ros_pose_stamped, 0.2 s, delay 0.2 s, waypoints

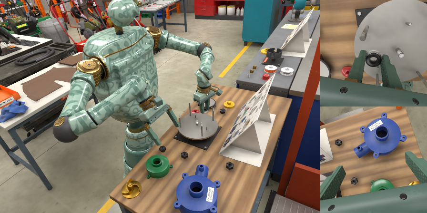R 458 -270 1143, 54 -4 -84, -7 -100 0, 110. L 424 119 981, 1 0 -100, -32 -95 -1, 28. Base. Camera 864 -778 1717, -53 63 -57, 82 56 -13
right_pose: {position: {x: 0.4580, y: -0.2699, z: 1.1426}, orientation: {x: 0.958, y: -0.031, z: 0.284, w: 0.011}}
right_gripper: {position: 0.1100}
left_pose: {position: {x: 0.4245, y: 0.1191, z: 0.9812}, orientation: {x: -0.987, y: 0.160, z: -0.003, w: 0.002}}
left_gripper: {position: 0.0276}
base: {forward: 0.0000, left: 0.0000, turn_left: 0.000}

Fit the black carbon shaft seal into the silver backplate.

right_pose: {position: {x: 0.4586, y: -0.2694, z: 1.1434}, orientation: {x: 0.959, y: -0.029, z: 0.283, w: 0.010}}
left_pose: {position: {x: 0.4053, y: 0.0623, z: 0.9712}, orientation: {x: -0.987, y: 0.160, z: -0.004, w: -0.001}}
left_gripper: {position: 0.0000}
base: {forward: -0.0002, left: 0.0008, turn_left: 0.001}
